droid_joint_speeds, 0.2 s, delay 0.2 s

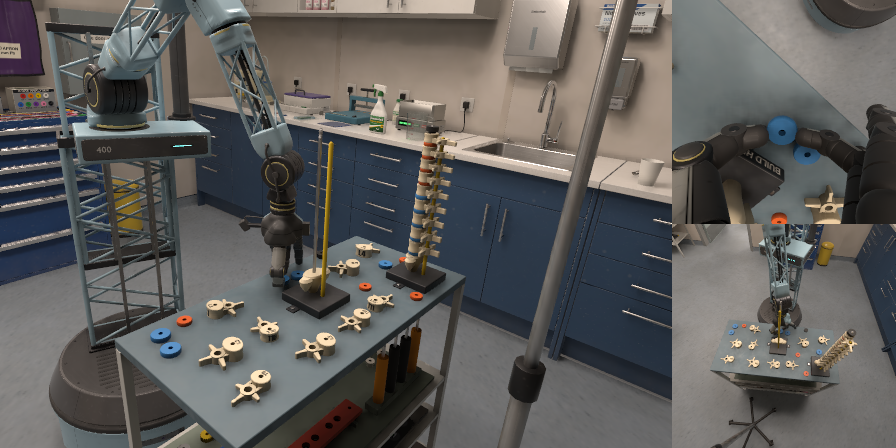R joints -16 50 13 110 -23 23 -101, 605 277 16, -1 1 -100, -84 54 1, 30, tips 0 -30 158, 30 107 171, 0 23 160, -30 104 172. Torso joints 570. Camera 1521 -140 557, -79 49 -36, 50 86 6

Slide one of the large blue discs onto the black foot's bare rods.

[0.00, -0.15, -0.01, 0.03, 0.17, 0.10, -0.16, 0.90, 0.000, 0.000, 0.000, 0.000, -0.024, 0.011, 0.000, 0.000, 0.000, 0.000, 0.000, 0.000, 0.000]
